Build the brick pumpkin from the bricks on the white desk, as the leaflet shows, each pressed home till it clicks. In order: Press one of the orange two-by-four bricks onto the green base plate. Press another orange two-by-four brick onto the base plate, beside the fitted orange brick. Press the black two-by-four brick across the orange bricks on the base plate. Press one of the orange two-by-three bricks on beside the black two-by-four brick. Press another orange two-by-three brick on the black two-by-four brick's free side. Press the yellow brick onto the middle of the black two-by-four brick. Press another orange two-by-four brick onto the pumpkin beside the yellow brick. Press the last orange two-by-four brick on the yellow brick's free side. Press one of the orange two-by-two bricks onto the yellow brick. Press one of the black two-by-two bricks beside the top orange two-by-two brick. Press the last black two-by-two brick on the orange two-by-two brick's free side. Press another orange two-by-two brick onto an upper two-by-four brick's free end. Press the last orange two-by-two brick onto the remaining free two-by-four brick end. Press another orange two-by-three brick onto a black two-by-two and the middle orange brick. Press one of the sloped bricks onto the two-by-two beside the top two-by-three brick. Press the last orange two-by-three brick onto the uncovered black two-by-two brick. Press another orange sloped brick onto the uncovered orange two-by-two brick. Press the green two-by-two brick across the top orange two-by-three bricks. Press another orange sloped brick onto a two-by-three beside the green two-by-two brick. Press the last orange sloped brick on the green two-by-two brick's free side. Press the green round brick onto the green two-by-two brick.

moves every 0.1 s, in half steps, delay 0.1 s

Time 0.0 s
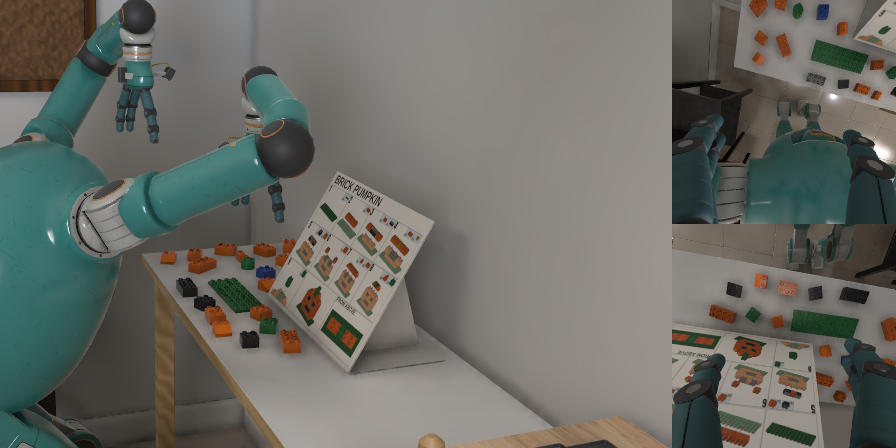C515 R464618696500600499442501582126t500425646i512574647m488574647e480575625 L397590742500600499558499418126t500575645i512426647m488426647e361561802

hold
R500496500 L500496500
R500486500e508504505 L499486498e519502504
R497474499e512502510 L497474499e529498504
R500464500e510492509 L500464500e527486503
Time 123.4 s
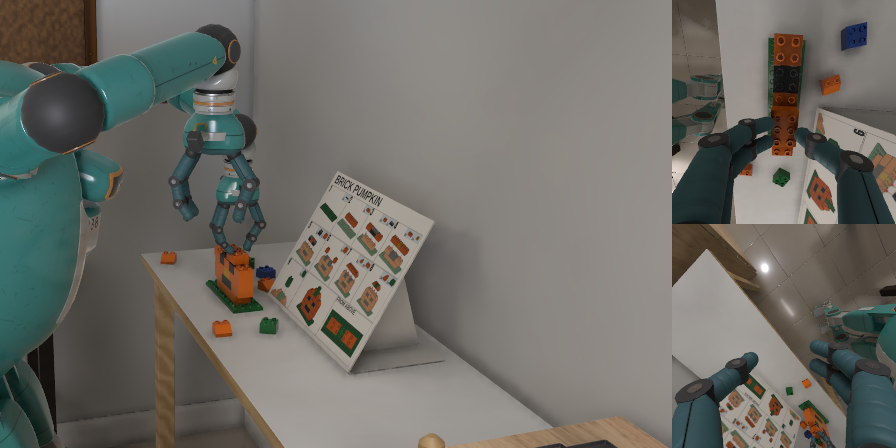C515 R455593588500600500402500520056t500463646i512536647m488536647e419548524 L453643717501600500591499542022t500520645i512481647m488481647e405569772

L501528502501500502500t500495499i500505499m500504499
L503526503495500515500
L503524503488500526500
L503522503491500521500
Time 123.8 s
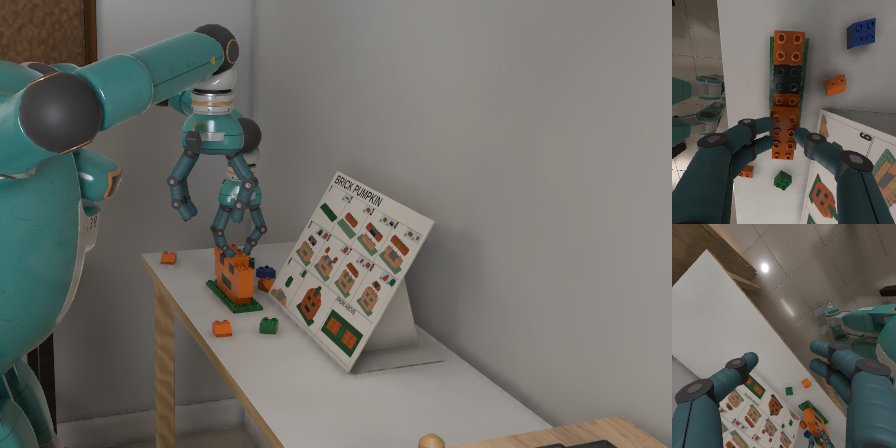C515 R455593588500600500402500520056t500463646i512536647m488536647e419548524 L453645717495600497591506542020t500519645i512481646m488481646e406570772

hold
hold
Lm500506499
L496520500t500498500i500505499m500504499
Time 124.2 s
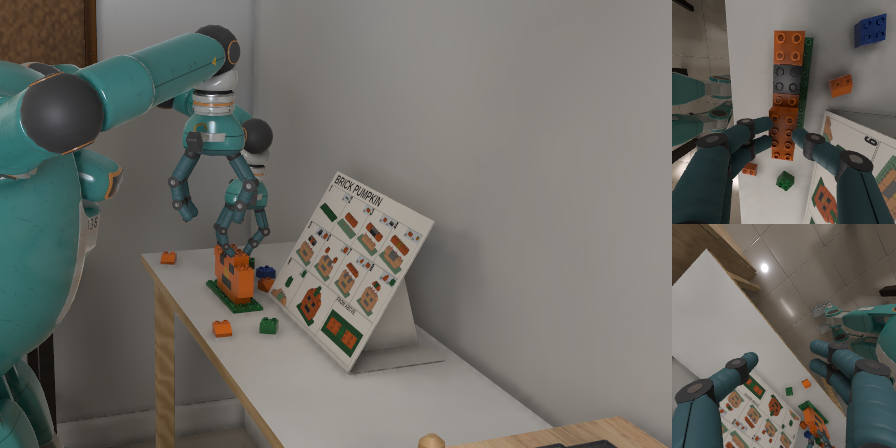C515 R455593588500600500402500520056t500463646i512536647m488536647e419548524 L454645717489599494590512542020t500517644i512480647m488480647e407571771

L496510500t500499500i500502500m500502500
L496498500t500501500i500499500m500499500
L496492501t500502500i500498500m500498500
L501486504502498499500t500503500i500496500m500496500
L510480515506490500500t500505500i500495500m500495500
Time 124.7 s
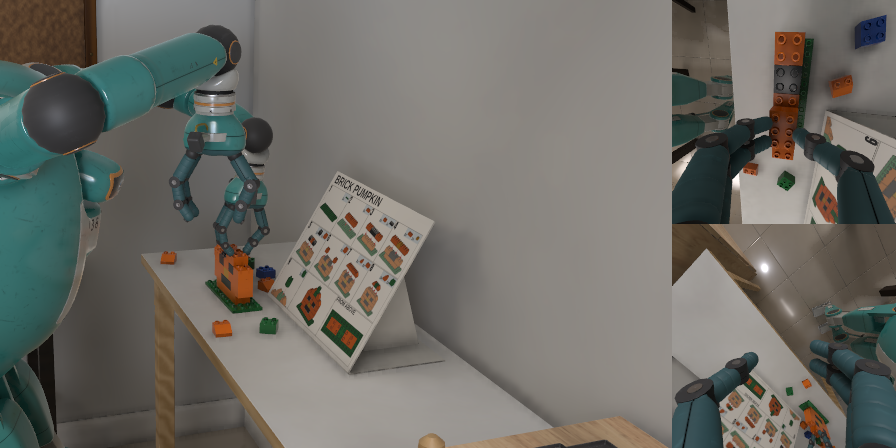C515 R455593588500600500402500520056t500463646i512536647m488536647e419548524 L453644717489599495590513542022t500518644i512479647m488479647e407571771

L522478530511482500500t500513501i500488500m500488500
L535488547517476500500t500515502i500488500m500488500
L543502556522470500500t500513501
L543526556520468503500
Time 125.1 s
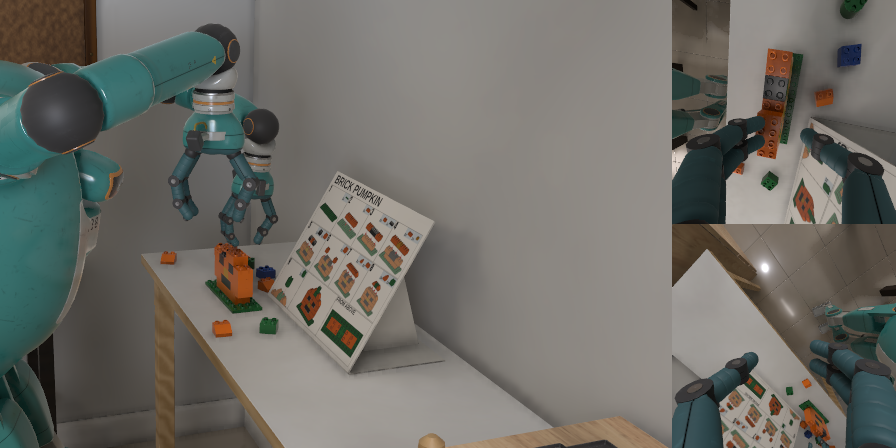C515 R455593588500600500402500520056t500463646i512536647m488536647e419548524 L458640724489599501584509553043t500529645i512469647m488469647e408568770

L540548553519472504500
L528564541516478502500e523526476
L519570527511486500500e518528480
L509562514506494500500
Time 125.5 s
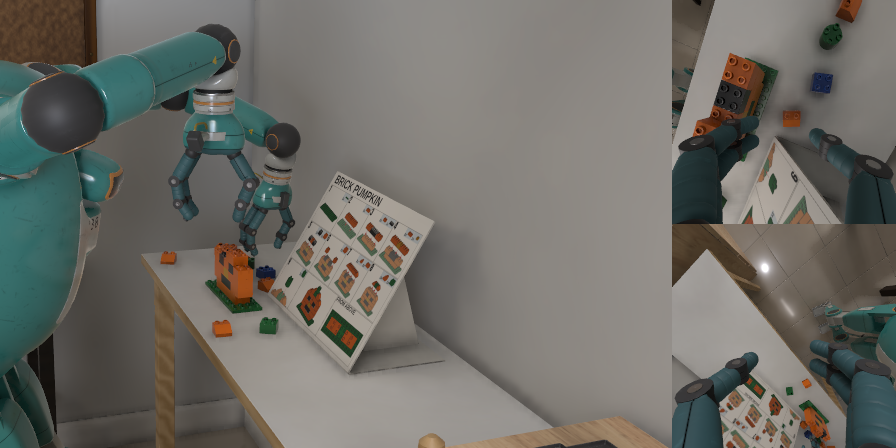C515 R455593588500600500402500520056t500463646i512536647m488536647e419548524 L466649735485598512571502570055t500537645i512465647m488465647e413572765

L502550506
L503532501
L501520502
hold
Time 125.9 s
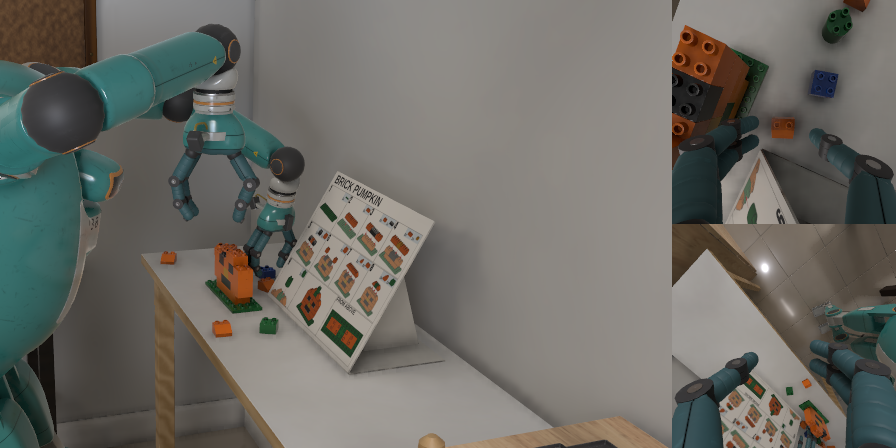C515 R455593588500600500402500520056t500463646i512536647m488536647e419548524 L467660737485598514569500572055t500537645i512465647m488465647e415577763

hold
hold
L501518497500496500500t500492500i500509500m500508500
L500534496t500488500i500512500m500512500
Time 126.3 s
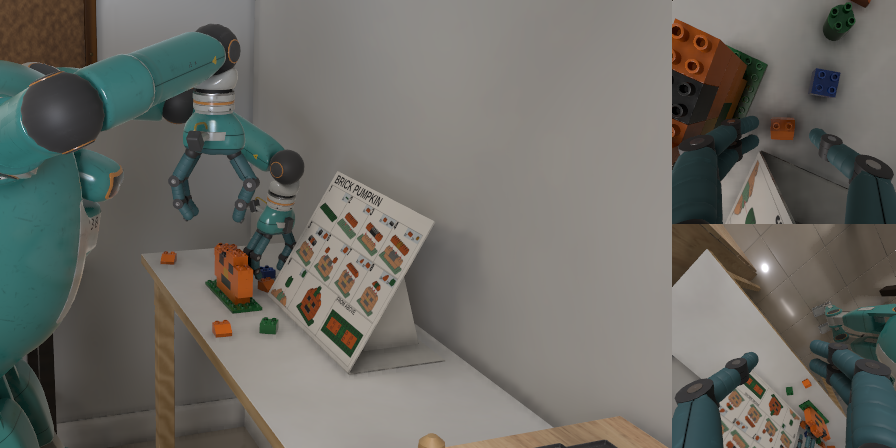C515 R455593588500600500402500520056t500463646i512536647m488536647e419548524 L467661737485598514569500572055t500537645i512465647m488465647e415578763

L499538496500498500500t500488500i500512500m500512500
L501528497t500488500i500513500m500512500
L500516500t500489500i500511500m500512500
L500506500t500498499i500502499m500502499
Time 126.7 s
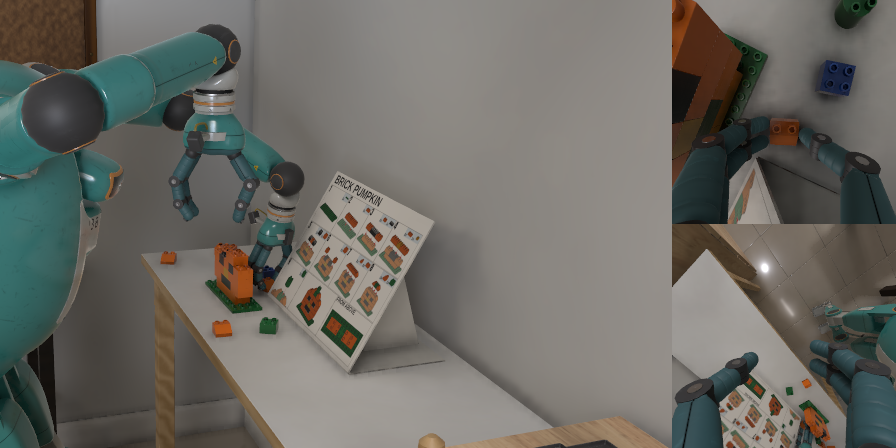C515 R455593588500600500402500520056t500463646i512536647m488536647e419548524 L468668736485598514568500574030t500524645i512477647m488477647e416582761

Lt500496498i500504498m500503498
Lt500493497i500506497m500506497
L498496501m500506498
L498486501t500492498i500507498m500507499
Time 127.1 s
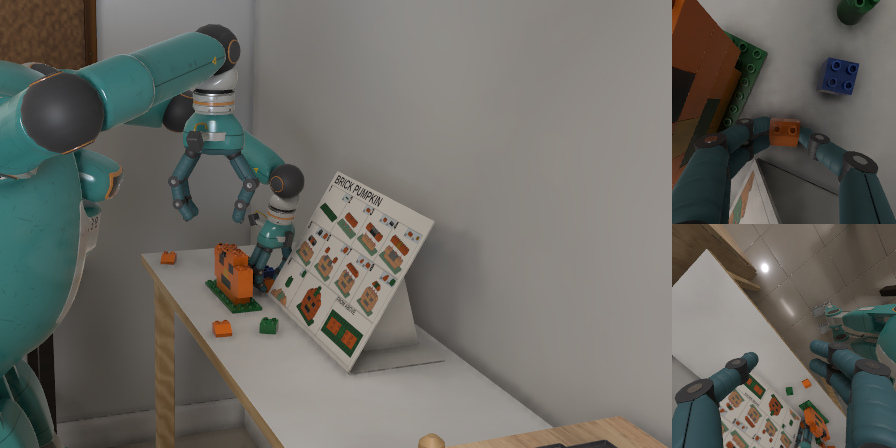C515 R455593588500600500402500520056t500463646i512536647m488536647e419548524 L468668736485598514568500574028t500523645i512479647m488478646e416582761

L500472500m500507498
L500460500
L500448496
L498438490500502500500
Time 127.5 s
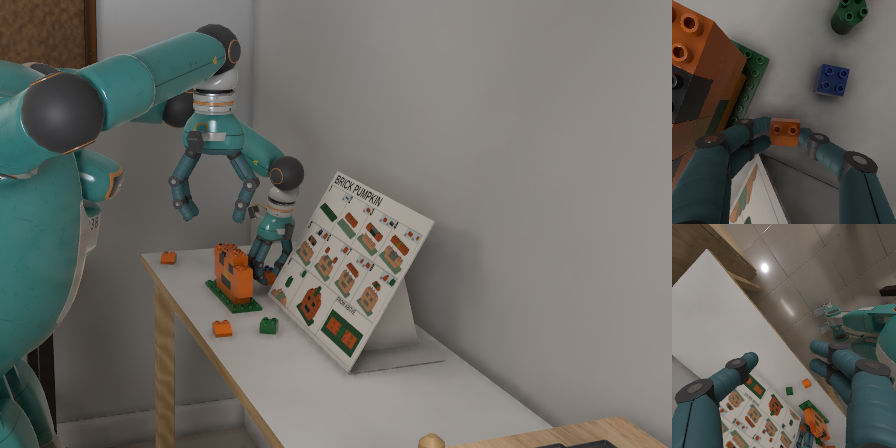C515 R455593588500600500402500520056t500463646i512536647m488536647e419548524 L467663736485598514568500574027t500523645i512479647m488478646e415579762

L492432479500508500500
L487430466500514500500
L481436450501520502500
L477446434501524502500
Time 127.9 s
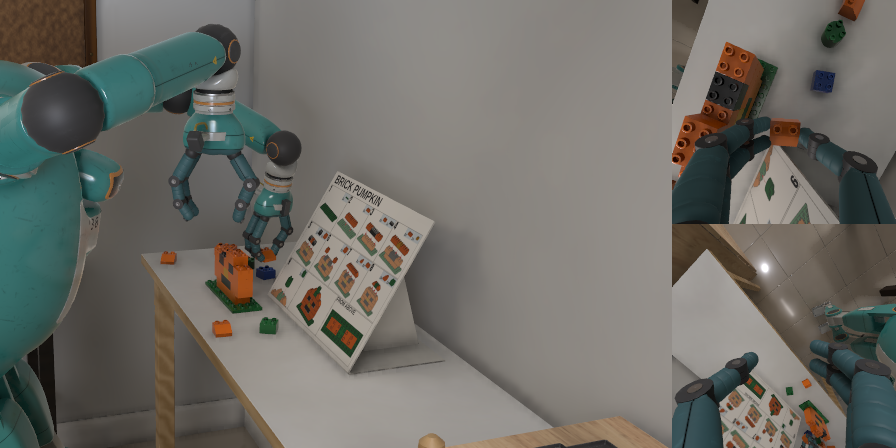C515 R455593588500600500402500520056t500463646i512536647m488536647e419548524 L466648732486598515572500570027t500523645i512479647m488479646e414572764

L473460425498530501500
L472474421498532501500
L473490429501528502500
L480500443500520500500
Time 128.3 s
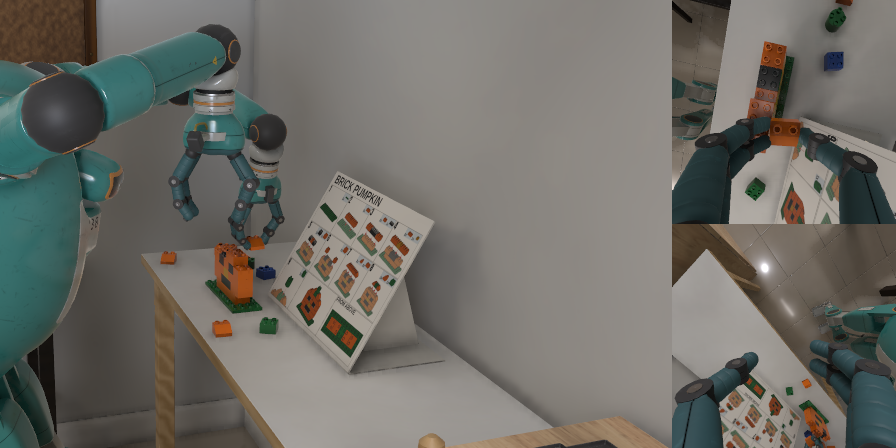C515 R455593588500600500402500520056t500463646i512536647m488536647e419548524 L460639716489598517585500553027t500523645i512479647m488479646e417567761

L488506464498514501500
L493506481
L497504493500502500500
hold
